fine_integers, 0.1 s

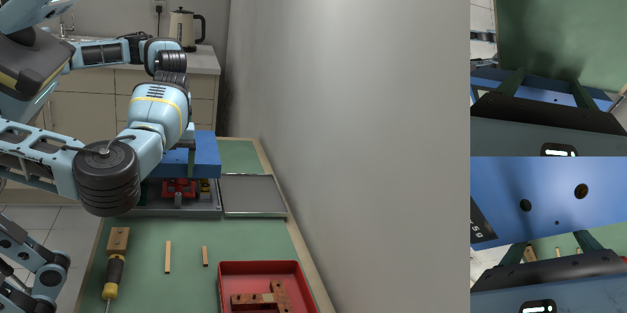R 469 -115 929, 0 -1 -100, 100 -1 0, 90. L 471 126 930, 0 1 -100, 100 -1 0, 90. Base. Camera 466 -969 1393, 17 88 -43, 99 -14 9
46922,-11451,92932,22321,22047,-101,9044,47074,12570,92980,-22301,-22029,-185,9017,0,0,0

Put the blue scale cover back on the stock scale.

46852,-10670,93109,22333,22138,73,9040,47028,11957,93156,-22395,-22098,-65,9008,-15,-2197,0
